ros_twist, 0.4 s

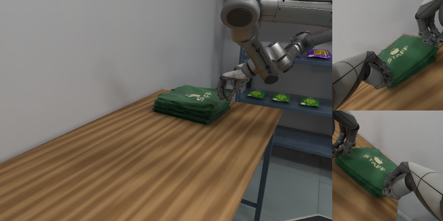R 577 -134 128, 19 2 -98, 98 9 19, 3, tips 17 41 135, 24 60 135, 6 60 135, -11 61 131. L 575 44 128, 19 -2 -98, -98 8 -19, 3, tips 17 -41 135, 24 -60 136, 6 -60 135, -11 -61 132. Base. Camera 246 1099 475, 48 -80 -36, -86 -52 0

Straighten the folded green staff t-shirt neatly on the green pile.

right_twist: {linear: {x: -0.005, y: 0.002, z: -0.056}, angular: {x: 0.04, y: -0.47, z: -0.02}}
right_gripper: {position: 0.003}
right_thumb: {thumb_x: 0.000, thumb_y: 0.000, thumb_z: 0.000}
right_index: {index_x: 0.000, index_y: 0.000, index_z: 0.000}
right_middle: {middle_x: 0.000, middle_y: 0.000, middle_z: 0.000}
right_ring: {ring_x: 0.000, ring_y: 0.000, ring_z: 0.000}
left_twist: {linear: {x: -0.004, y: 0.002, z: -0.056}, angular: {x: -0.03, y: -0.47, z: 0.00}}
left_gripper: {position: 0.003}
left_thumb: {thumb_x: 0.000, thumb_y: 0.000, thumb_z: 0.000}
left_index: {index_x: 0.000, index_y: 0.000, index_z: 0.000}
left_middle: {middle_x: 0.000, middle_y: 0.000, middle_z: 0.000}
left_ring: {ring_x: 0.000, ring_y: 0.000, ring_z: 0.000}
cmd_vel: {linear: {x: 0.000, y: 0.000}, angular: {z: 0.000}}
